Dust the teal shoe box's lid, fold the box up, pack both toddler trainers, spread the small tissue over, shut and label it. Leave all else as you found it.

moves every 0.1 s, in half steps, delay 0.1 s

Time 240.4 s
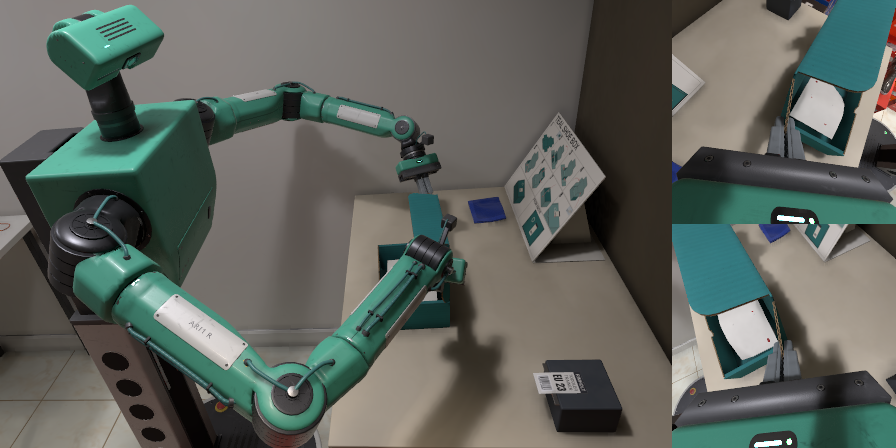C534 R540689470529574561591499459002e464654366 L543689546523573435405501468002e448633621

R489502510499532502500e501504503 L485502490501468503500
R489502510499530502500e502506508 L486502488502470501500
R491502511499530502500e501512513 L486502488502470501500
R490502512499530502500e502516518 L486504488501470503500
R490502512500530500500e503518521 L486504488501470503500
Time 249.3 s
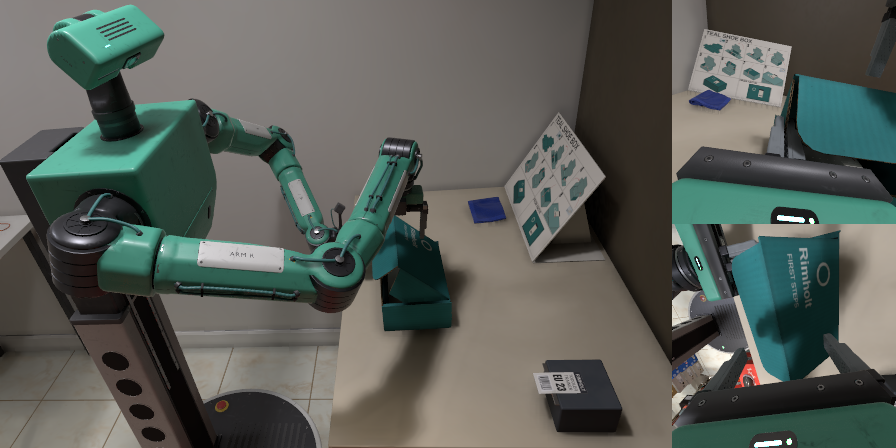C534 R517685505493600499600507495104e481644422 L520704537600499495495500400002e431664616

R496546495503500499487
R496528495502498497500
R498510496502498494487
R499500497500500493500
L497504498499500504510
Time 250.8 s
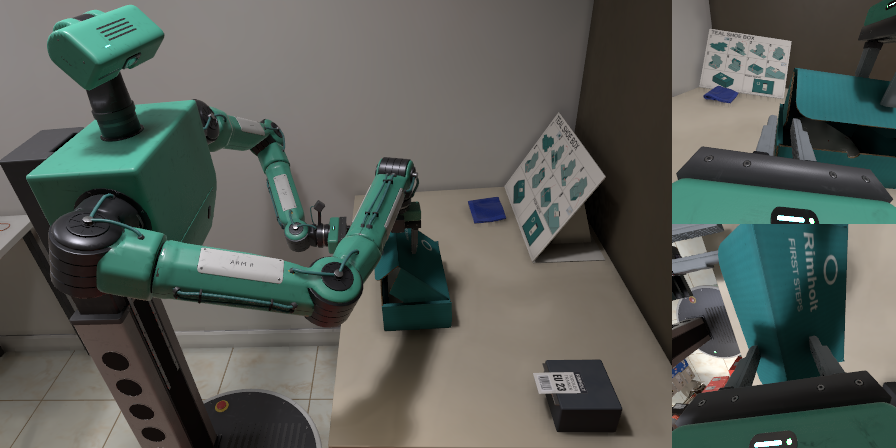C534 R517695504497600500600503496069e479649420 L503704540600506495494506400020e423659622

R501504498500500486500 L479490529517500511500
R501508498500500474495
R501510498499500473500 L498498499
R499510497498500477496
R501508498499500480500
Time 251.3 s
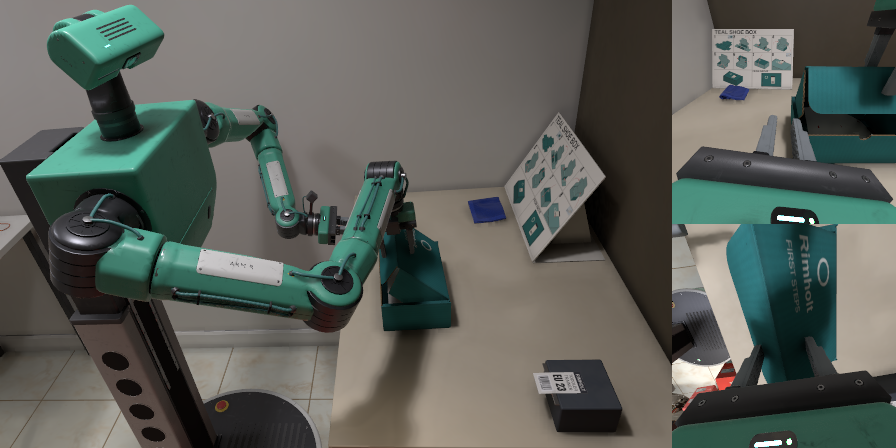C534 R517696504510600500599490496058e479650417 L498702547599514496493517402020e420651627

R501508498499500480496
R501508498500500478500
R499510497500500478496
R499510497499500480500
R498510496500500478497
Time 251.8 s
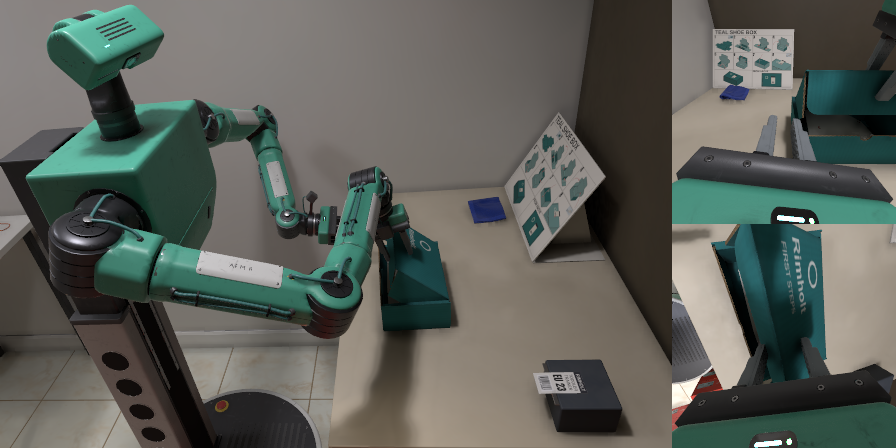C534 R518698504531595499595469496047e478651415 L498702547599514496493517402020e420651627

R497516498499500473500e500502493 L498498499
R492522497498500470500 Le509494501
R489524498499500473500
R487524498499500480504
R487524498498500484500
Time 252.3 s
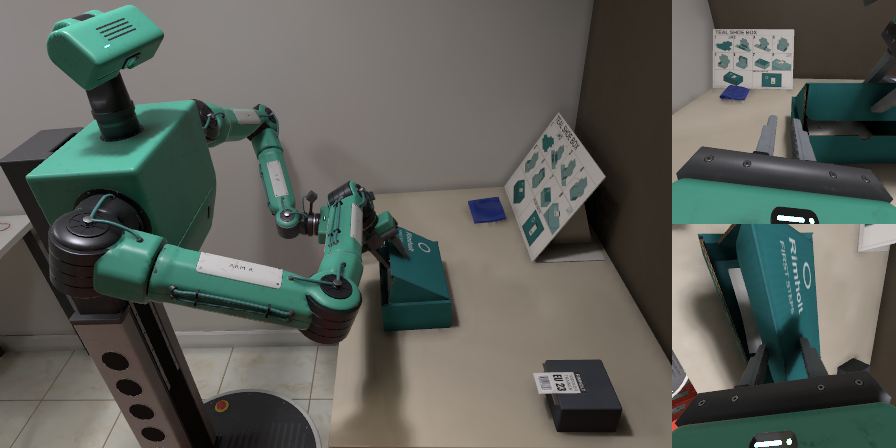C534 R517702504552585498585448496044e478652413 L498702547599514496493517402020e421650627

R487524498499500490518
R482518498502500508500
R479510498502500525521
R475508498500500529500
R472508499500500522506
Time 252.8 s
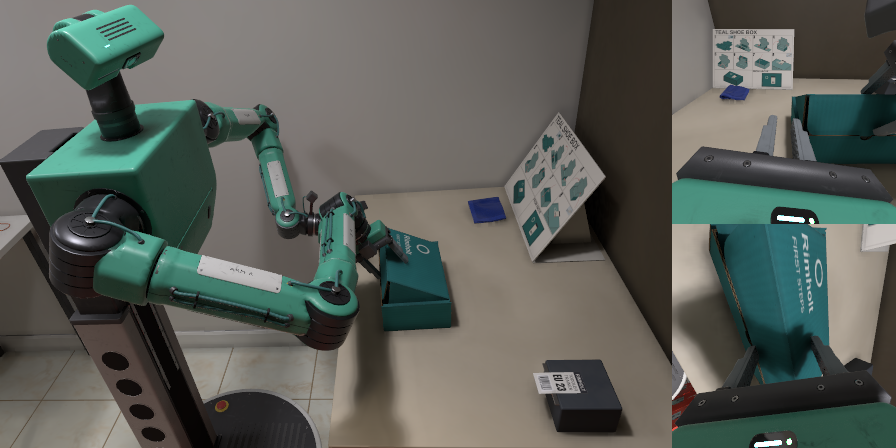C534 R513708504552586498586448496084e476656413 L498702547599514496493517402020e421650627

R474518500501500513500
R478528500
R484536499
R487534498
R491530499
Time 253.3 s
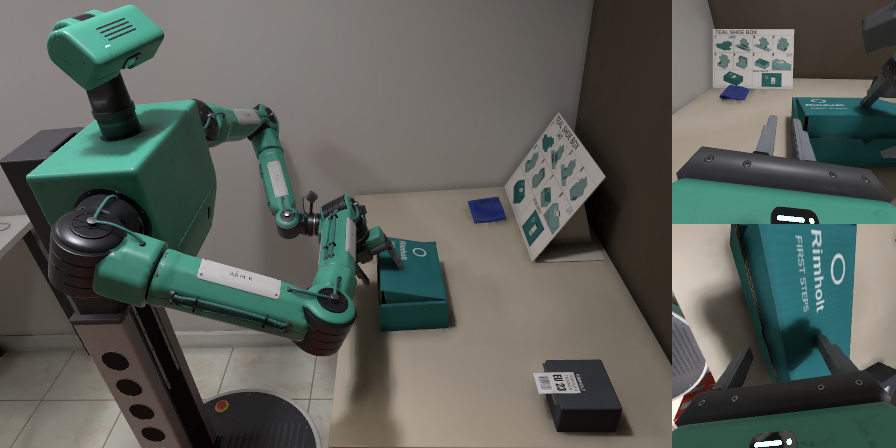C534 R508713504543590498590457496090e474659413 L498702547599514496493517402020e421650627

R494528498
R497524498
R497518498
R497510498
hold
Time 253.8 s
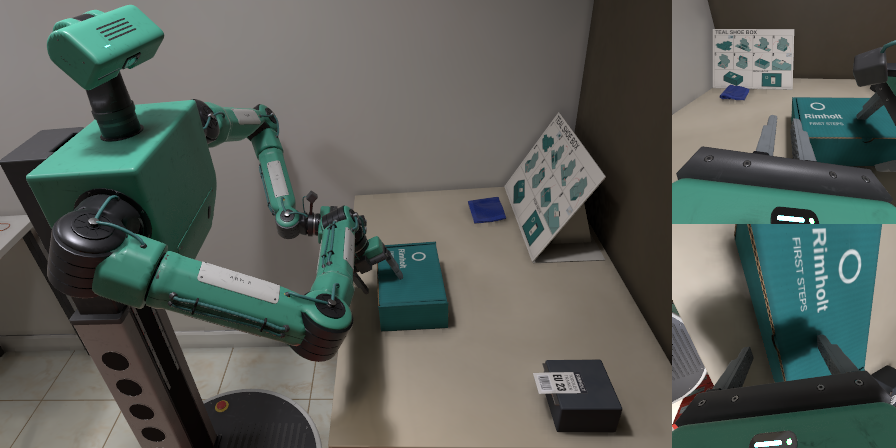C534 R507720505543590498590457496090e473663413 L498702547599514496493517402020e421650627

hold
R504462493501500503473 L511498498498500511500
R512422486499500502460e522460488 L523496498497498522500
R520402473499500497460e526448474 L527492499495496526500
R521412457500500493460 L525492498494496527500
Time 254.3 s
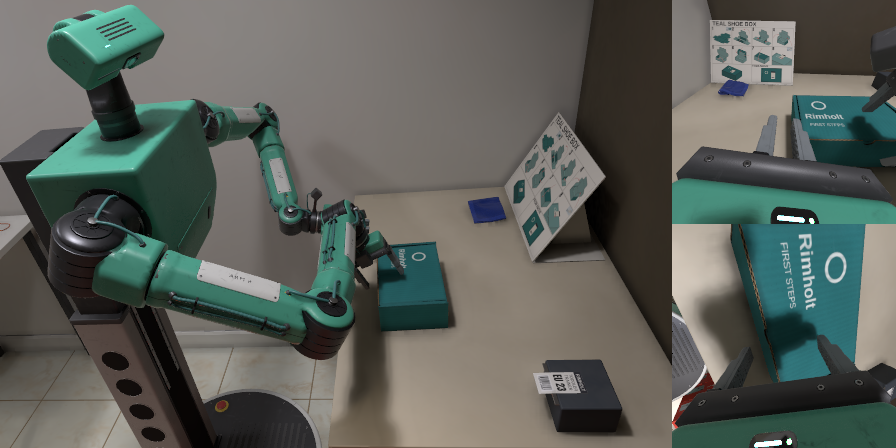C534 R508713503543590498590457496090e475659412 L501702547598521496493515401020e422648628

R528440432500500486500 L527492496494496527500
R535470410498500477500 L525494495496498528500
R538484398499500473464 L527494496496498528500
R537490400499500473483 L527494496494496527500
R539492401499500473500e482484411 L525494498494496527500
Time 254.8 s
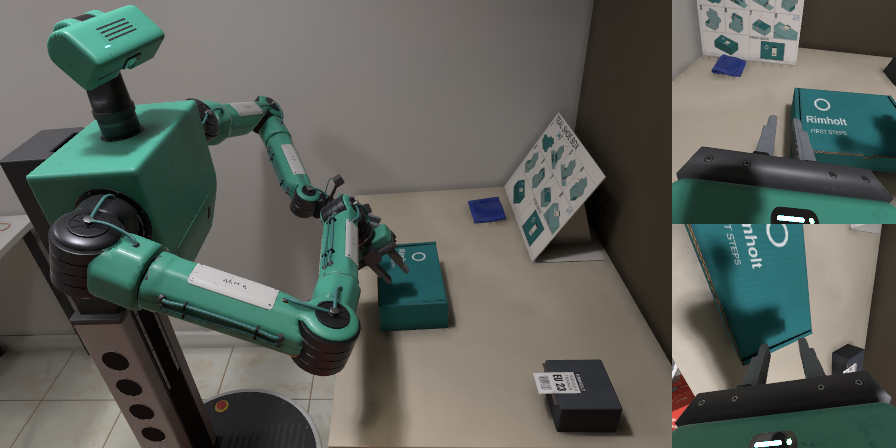C534 R517699485556583498583444497035e476651393 L509701546589545497492509401020e426644628

R541494400499502473500e478482414 L525494498494496527500
R546494404499502473500 L525494495497496527500
R553498405498502475497 L526494493497498527500
R558502409499502476500 L525494488496498528500
R563504415500502478500 L522494481497498529500
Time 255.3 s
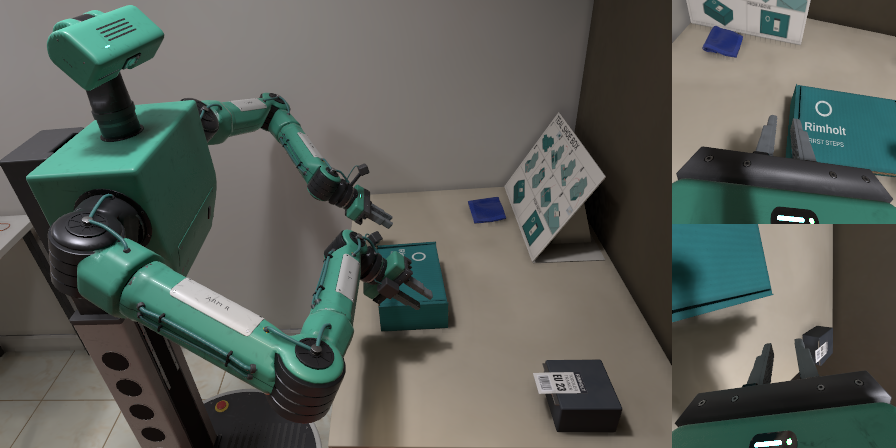C534 R529698459575567496566425497030e470648371 L516700545576565497494502400020e432641627

R569506421500502478500e478492457 L519494472499498528500
R572508423499502480500 L518492466501500527497
R574510427499502480500 L517492463501500527500
R575512430499502480500 L517492463501500527500e560508460
R576512428499502480500 L515494462501500527500e561504459
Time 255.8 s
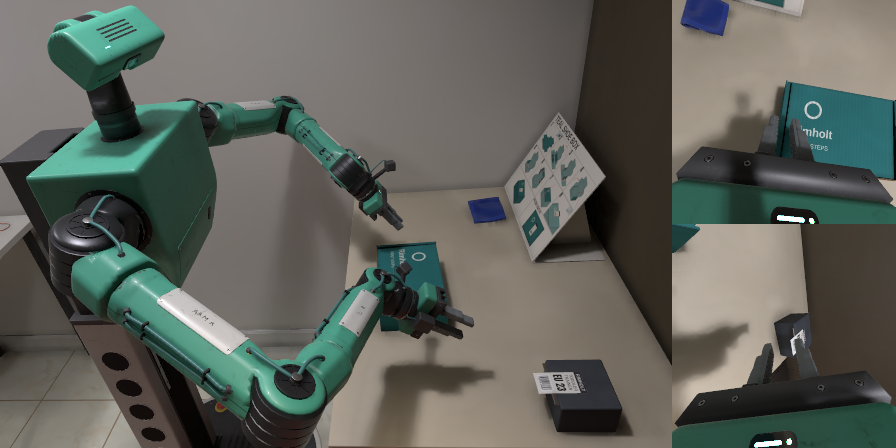C534 R548700438586551494551414497030e464647360 L522699538556583497495500400017e445643620

R576512428499502480500 L516492460503500528500
R575512430500504481500 L516492460503500528500
R570510433499504483500e500510507 L516492465501500527500
R542504458 L507494478
R513500484 L500496493499500504500
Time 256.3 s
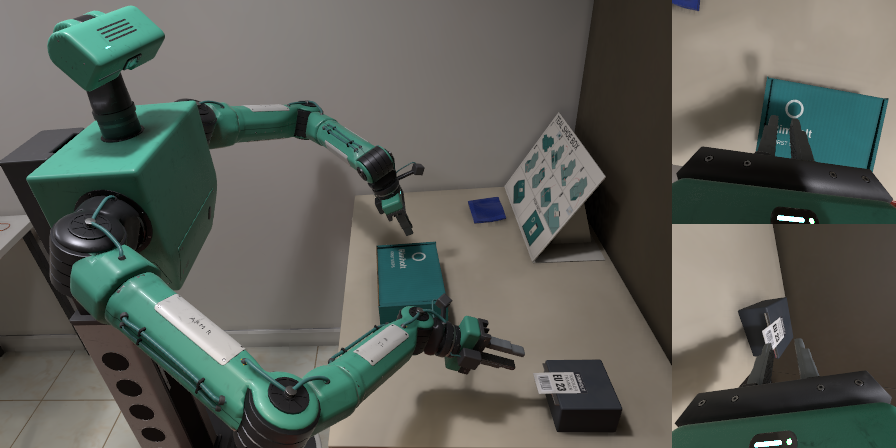C534 R569704419593536491536407497030e461649358 L527697529533594499495500400017e460644609

R497496501501500498500
hold
hold
hold
hold
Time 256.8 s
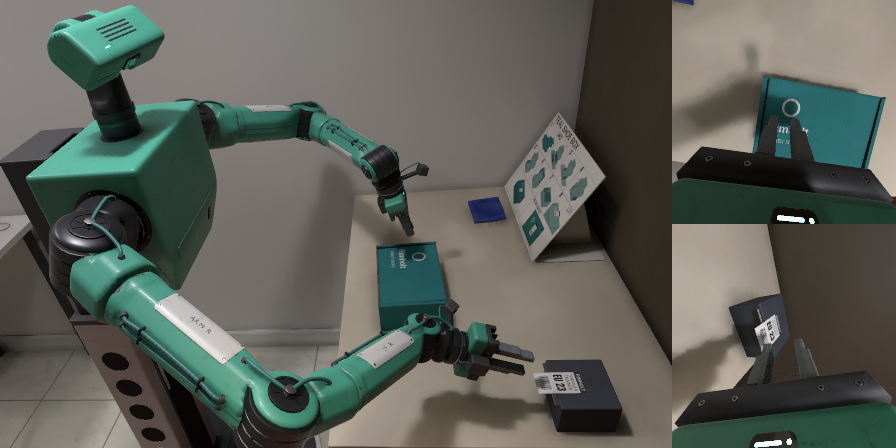C534 R571704418594534491534406497030e461649358 L527697528531595498495500400017e461644608

R498534496500498500500 L498498499
R502566494
R514564493500498500500
R532536495
R539516495e520504535
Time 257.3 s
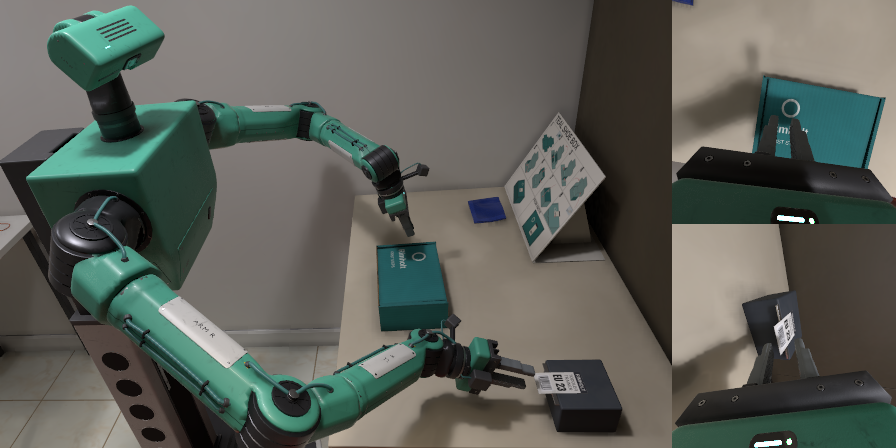C534 R572714417594534492534406497030e461655362 L527697528531595498495500400017e461644608

R537506498500498500485
R523498498
R504500498500500500470
R494500498
hold
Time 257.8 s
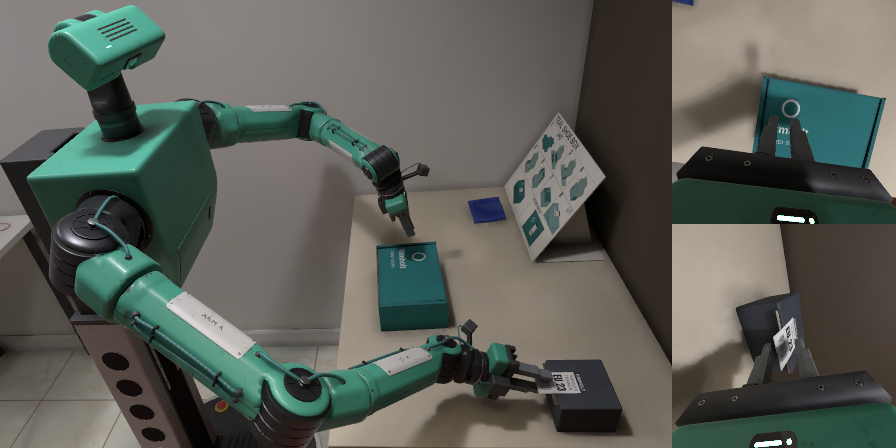C534 R580717416594534493534406497030e464656367 L527697528531595498495500400017e461644608

R496498499
hold
hold
hold
hold
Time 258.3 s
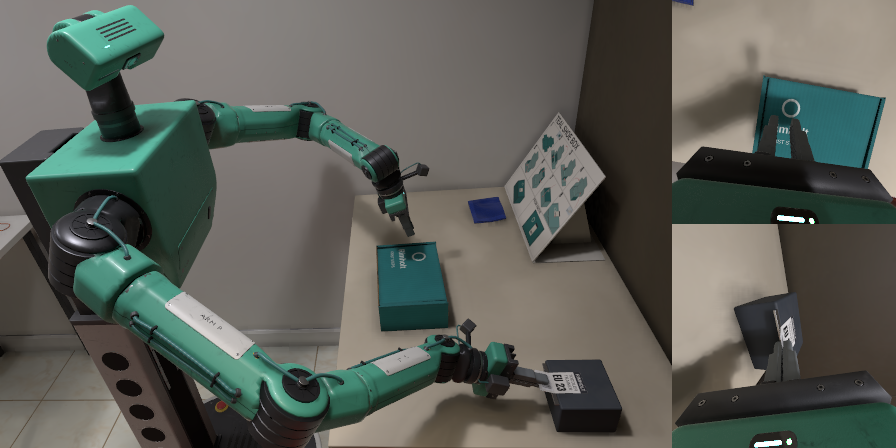C534 R580716416594533493533406498000e463656367 L527697528531595498495500400017e461644608

hold
R483492501
R470478502
R455464506
R455456511
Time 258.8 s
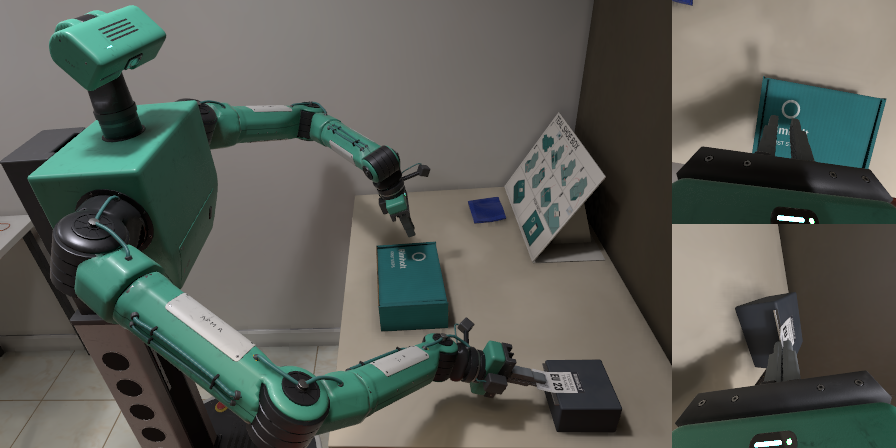C534 R577715416594534493534406498000e463655364 L528698528531595498495500400017e461644608

R446464534499500497500
R436474558e498500499
R428480577499498497500e502510511
R428480580501498496500e505514518
R425484582501498496500e505520525
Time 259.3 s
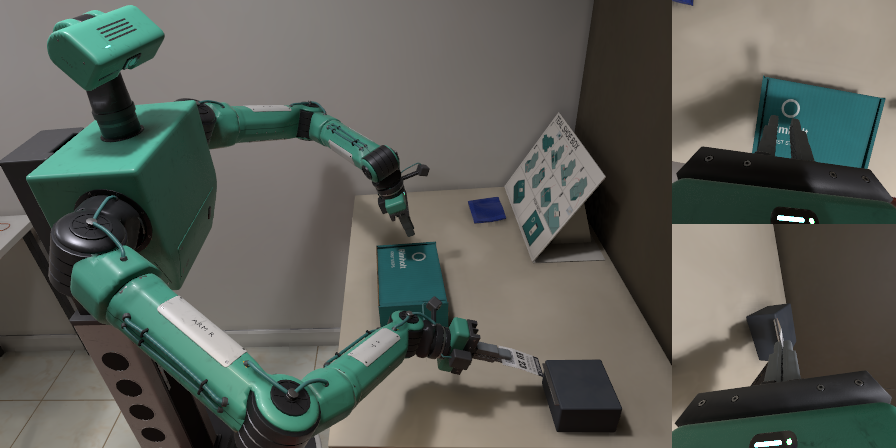C534 R562706427594533493533405498000e460653360 L527697528531595498495500400017e461644608

R426482580499498494500e506524530
R427484582499498494500e509526534
R426486583501498496500e510528543
R432484582501500496500e511526548
R434488586501500496500e514530559
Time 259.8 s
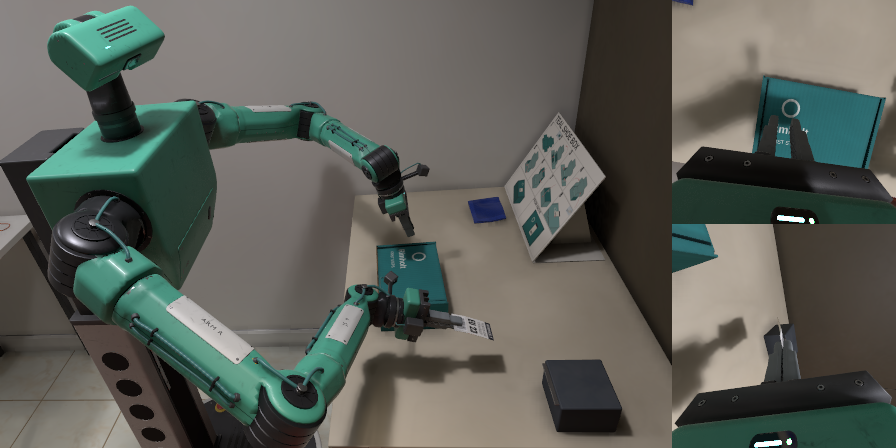C534 R543702449596529495529404499000e462659368 L527697528531595498495500400017e461644608

R440494592e514532569
R447498595499498497500e513532578
R454504599e511532586
R459508600499500497500e508532594
R465510601e505530599
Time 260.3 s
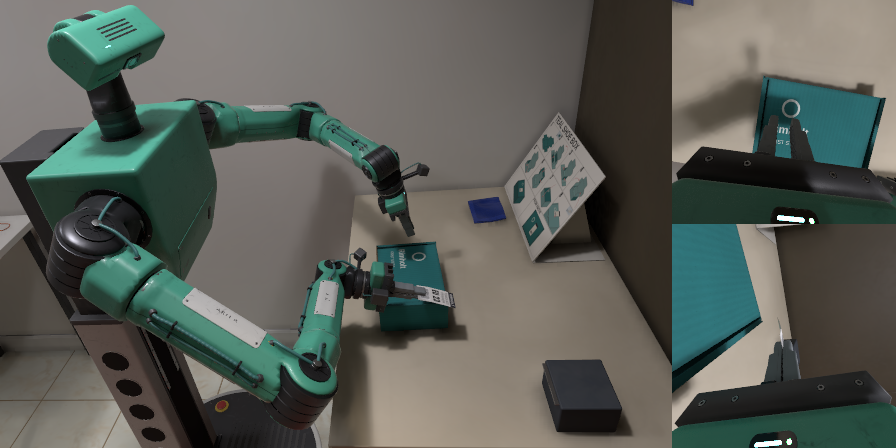C534 R528702474596527496527404499000e465668386 L527697528531595498495500400017e461644608

R468514603e501526601
R470514605e495524602
R471512596e492520595
R480506559e495510559
hold
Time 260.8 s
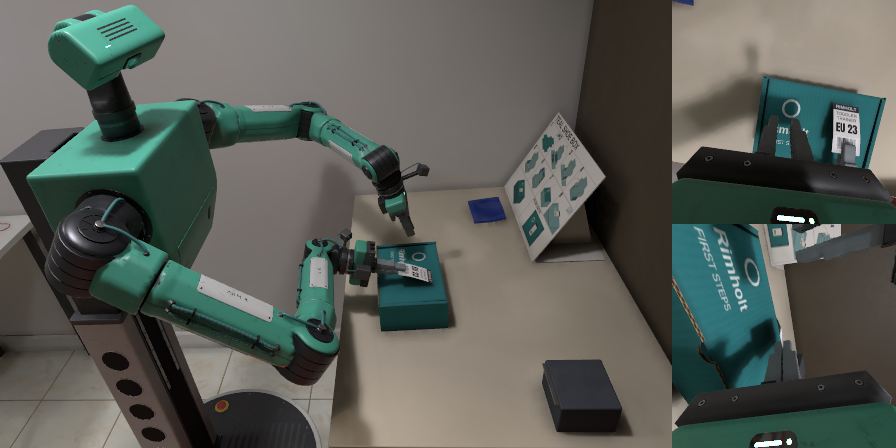C534 R520705502597526495526403499000e465674413 L527697528531595498495500400017e461644608

hold
R499498494
hold
R497498501
R497498501
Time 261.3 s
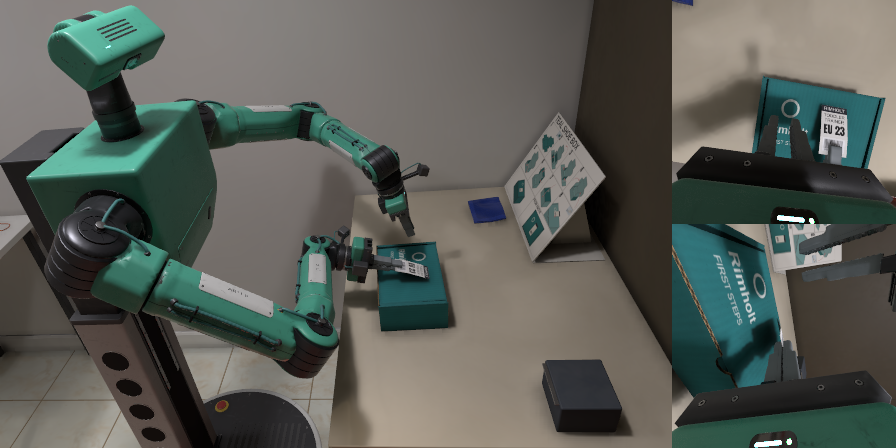C534 R519706504596526495526403499000e464675415 L527697528531595498495500400017e461644608

R497498501
hold
hold
hold
R496508495 L505504463502500516500
R497518491 L511508428502500533500
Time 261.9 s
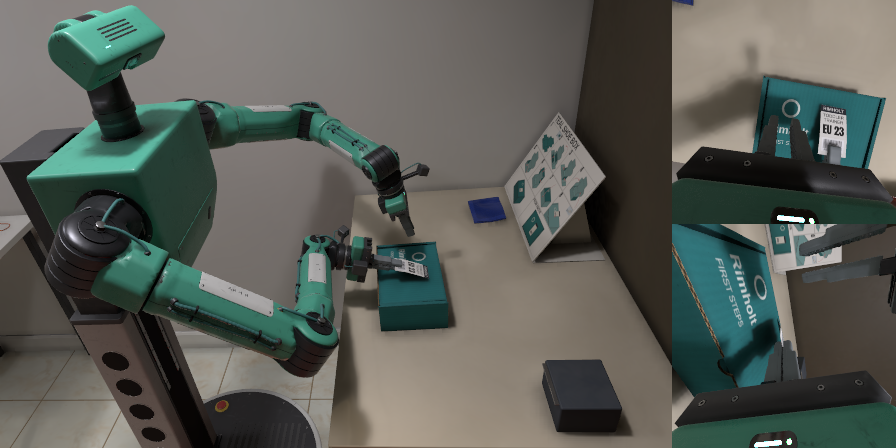C534 R519706505596526495526403499000e464675416 L527697528531595498495500400017e461644608

R499524490 L514512406503500540500
R497520493 L514516409502500537500
R493518500 L507540421501500524500
R492514502 L500562435501500513500e527526429
R494508501 L495560461
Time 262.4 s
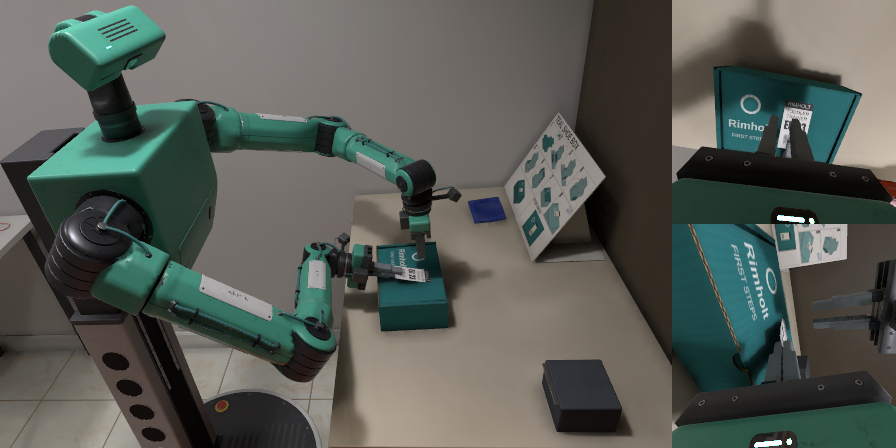C534 R518712503596526495526403499000e463677415 L531703507502600500495500400017e477650585

L498542484
L498534499
L497530501
L498516499
hold
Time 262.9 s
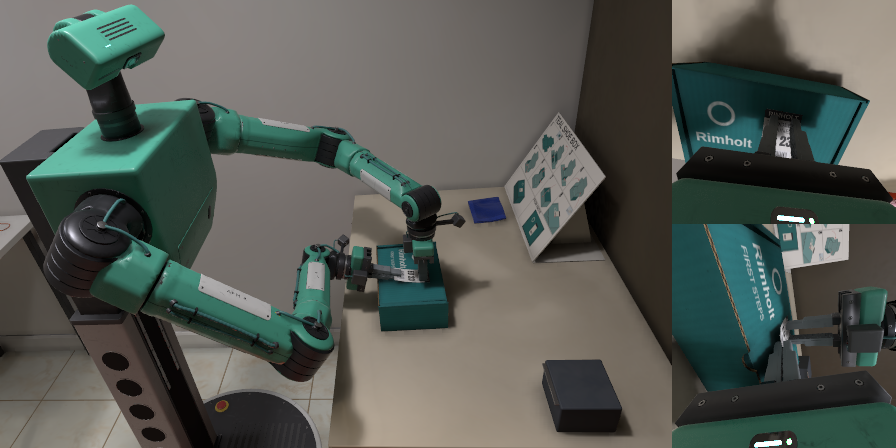C534 R518713504597526495526403499000e462677416 L531715502500600500495500400017e478654579

hold
R497496498500500500510
R497494498500500500512
R497492498
R492496497
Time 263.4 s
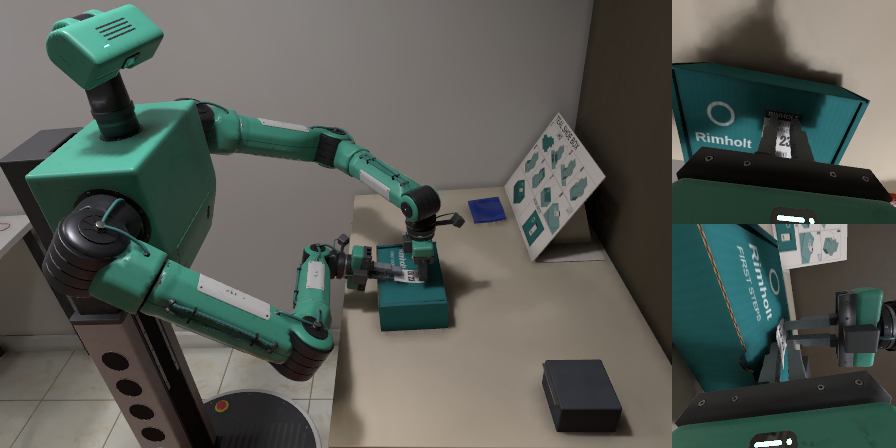C534 R518712504597525495525403499012e462677416 L531715502501600500495500400017e478654579

R475494498
R457492500
R443490503e494508501
R437488502
R430482502
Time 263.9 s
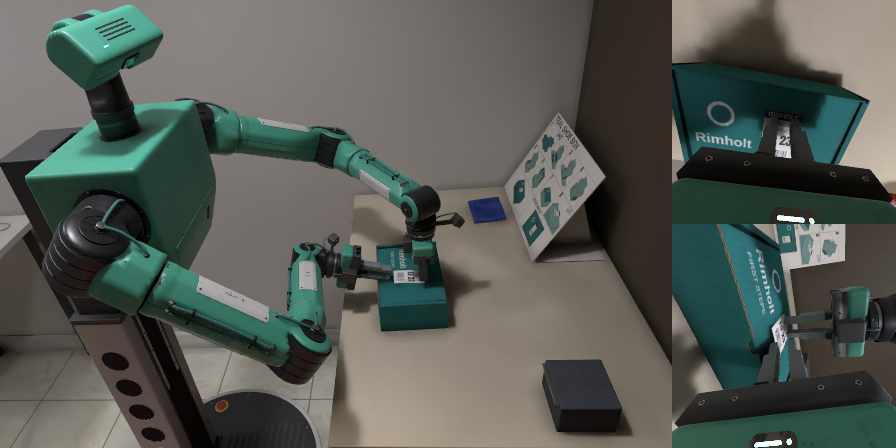C534 R510710504597526496526403499012e461679415 L531715502501600500495500400017e478655579

R431478500
R448482492 L497498498
R473492482 L494488498
R484496477 L481486500
R484494477e502496482 L469490499
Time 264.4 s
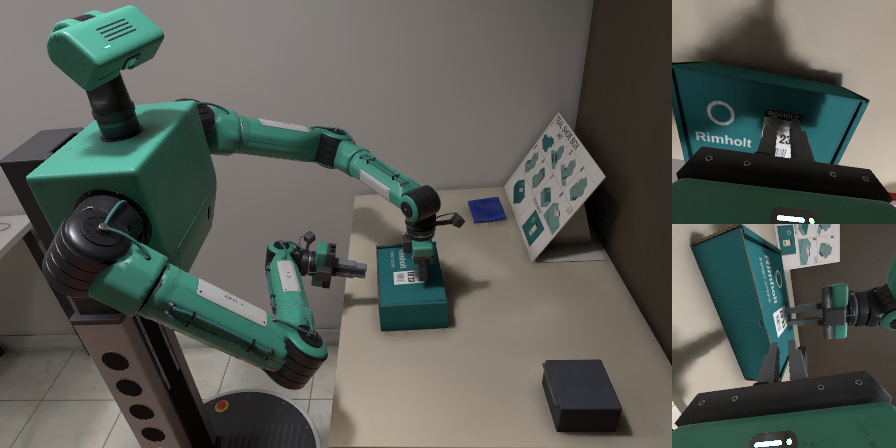C534 R496707503596526496526403499012e458682414 L531715502500600500495500400017e478655579

R482494476e503494481 L471506500
R487496477500500500503 L486518500
R489496473 L494518498
R491496473 L497508498
R493496474 L494498498
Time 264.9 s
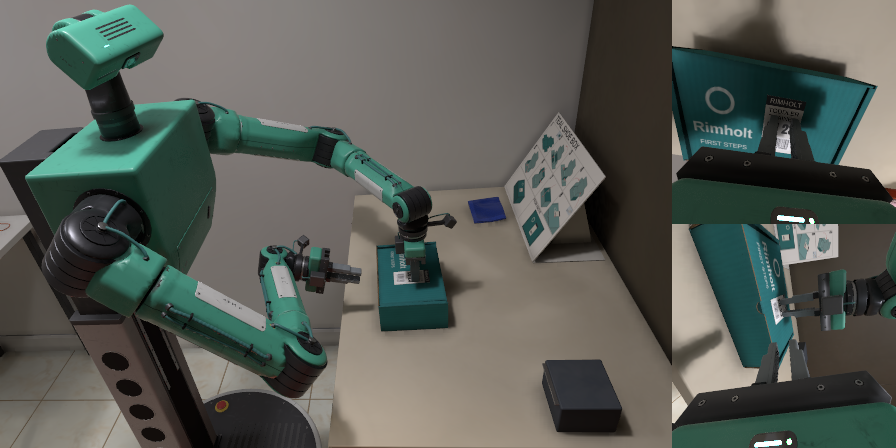C534 R492706497597526496526403499015e459681409 L526715503501600500495500400017e476655581

R495494475500500500505e489510473 L488486500
R493494474e484514470 L477484499
R491494473501500498503e484514470 L468490501
R494494472e484510470 L474508500
R498494475500500500503e483510472 L487520498
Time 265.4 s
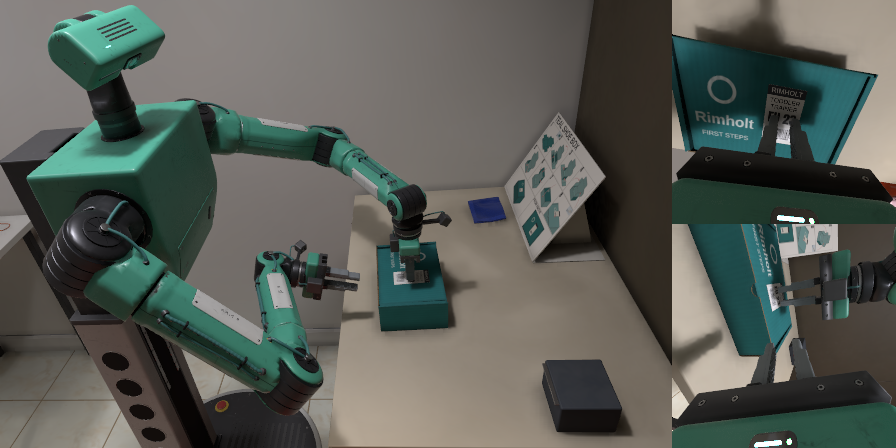C534 R491705490596526496526403499023e456683402 L522713503500600500495500400017e475655583

R499494473e483510472 L495516497
R498494475500500500504e484508473
R499494473 L494496498
R499496473500500500503 L487486498501500503500
R497494472 L476484501
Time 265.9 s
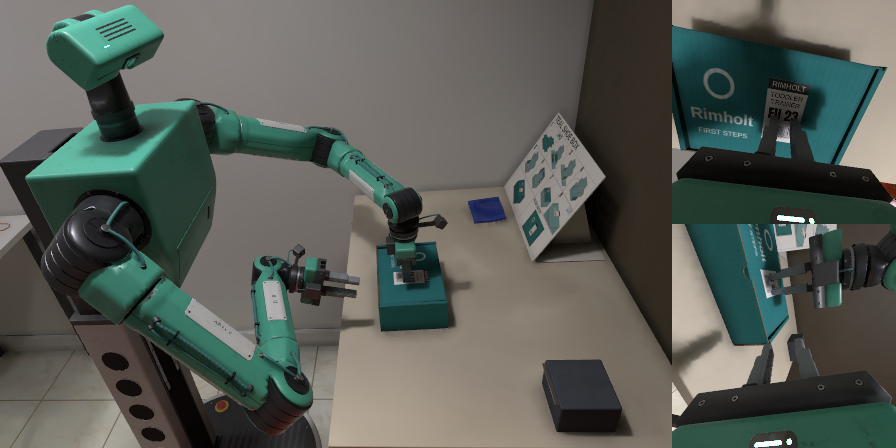C534 R491704483596526496526404499030e452685394 L521715503501600500495500400017e474656584

R493494474501500498503 L468492501
R495494475 L474508500
R498494475500500500504 L486518500
R499494473 L496516499
R498496475 L498508499
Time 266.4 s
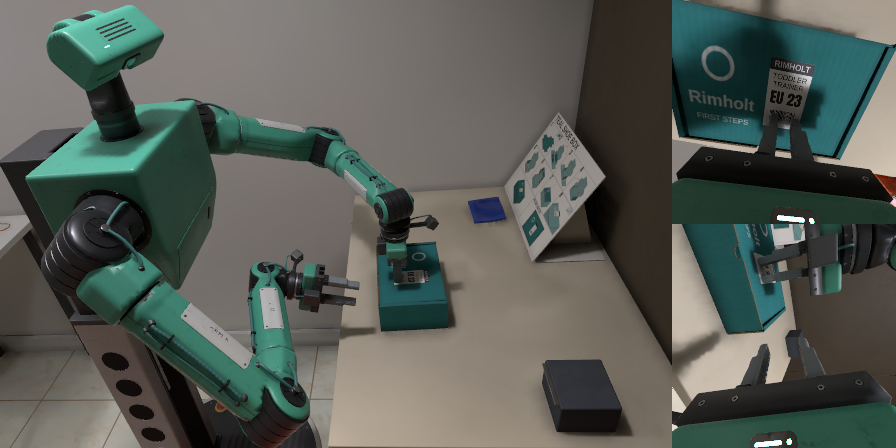C534 R490702477596526496526403499040e451684387 L515715503500600500495500400017e473657586

R498498484
R499498494
hold
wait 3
R501500498
hold
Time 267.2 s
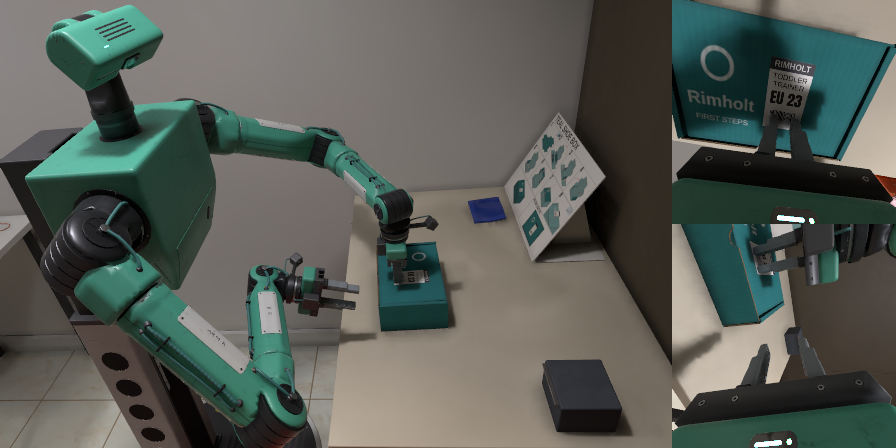C534 R490702473596526496526403499040e450683384 L515715503500600500495500400017e473657586

hold
hold
L496466507500500500500e505480511
L494428520501500496504e504462527
L495426552499500487500
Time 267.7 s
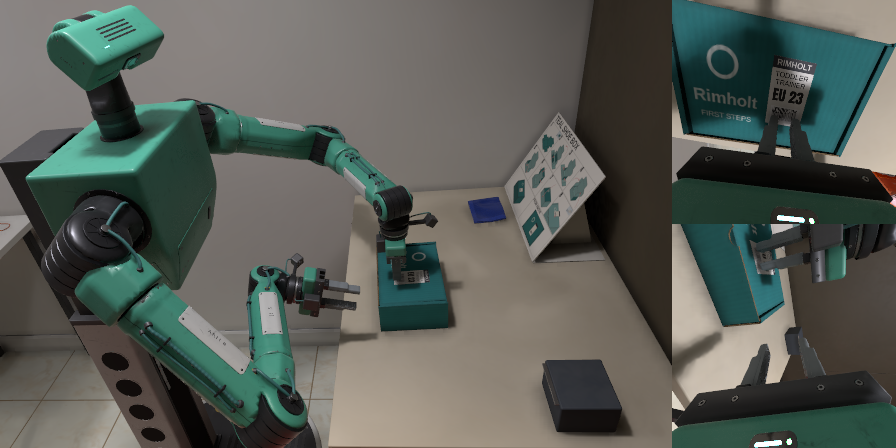C534 R490702473596526496526403499040e450683384 L515713503500600500495500400017e473656587

L490452584499500483506
L490474603499500480500
L492482607498500477504
L492486607498500477500
L491486604500500478505
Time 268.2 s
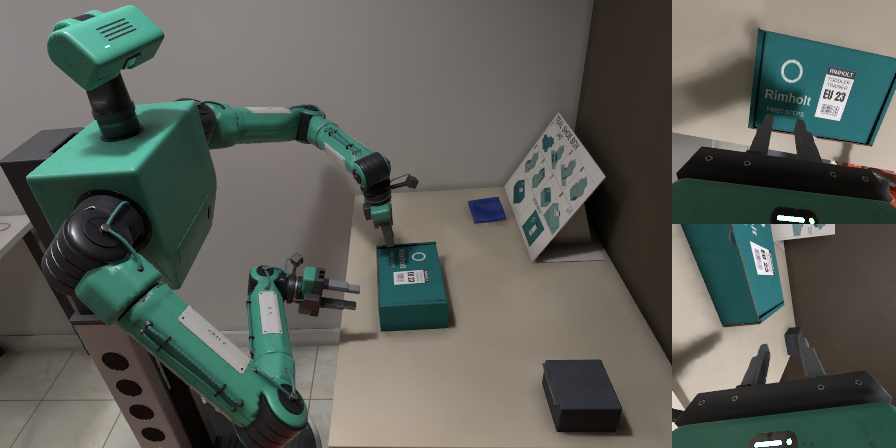C534 R490702473596526496526403499040e450683384 L513701528518598499495500400030e460646607

L493484605500500478500
L493484605499500476505e408444571
L491484604499498476500e405438564
L490484599500500478500
L494490561499500487500
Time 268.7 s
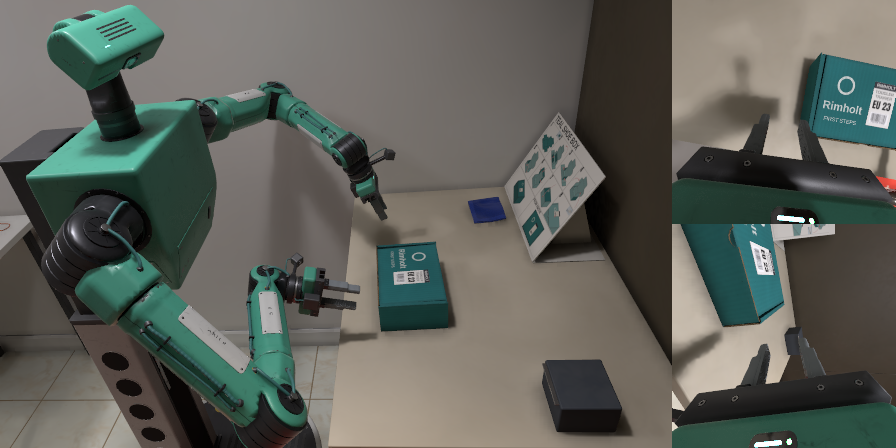C534 R490702473596526496526403499040e450683384 L511697556539592498496500400040e435633628

hold
hold
L499498497
hold
hold
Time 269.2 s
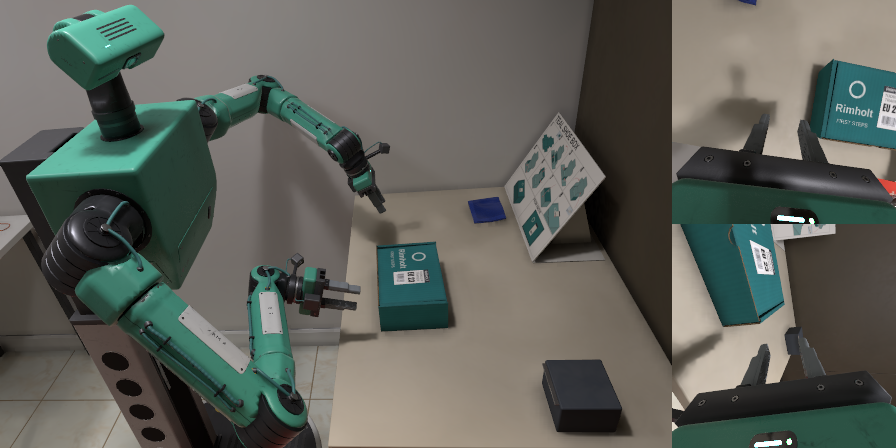C534 R490702473596526496526403499040e450683384 L511697562542591498495500400040e428628632

hold
hold
hold
hold
hold
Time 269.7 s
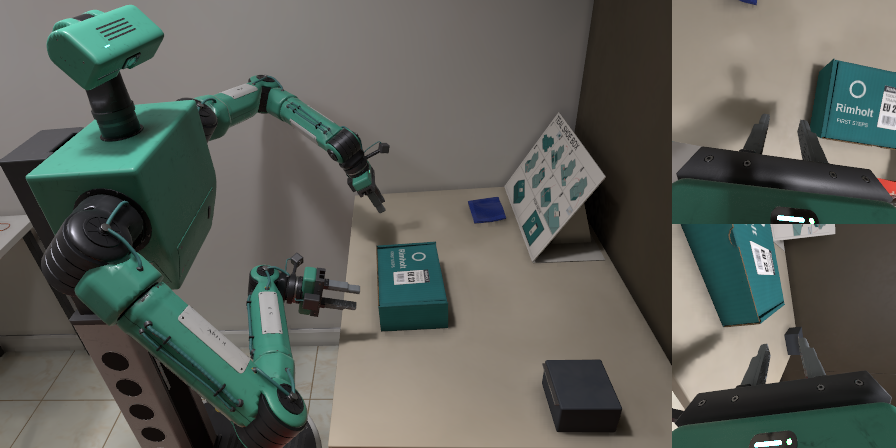C534 R490702473596526496526403499040e450683384 L511697562542591498496500400040e428628632

hold
hold
hold
hold
hold
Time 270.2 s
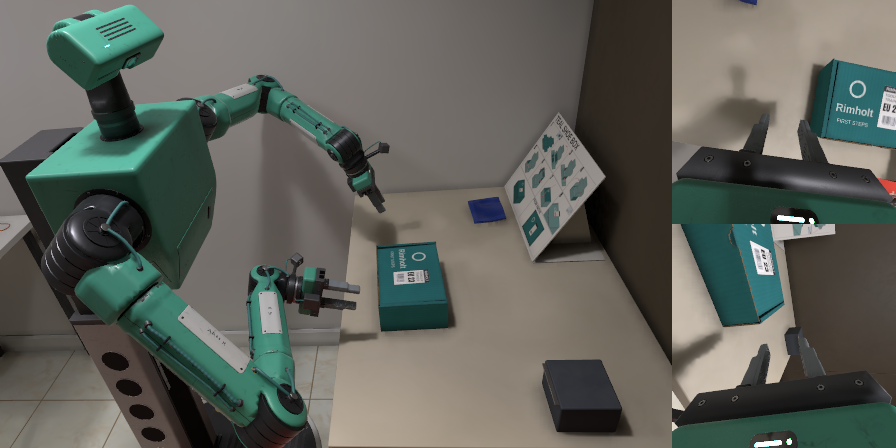C534 R490702473596526496526403499040e450683384 L511697562542591498496500400040e428628632

done
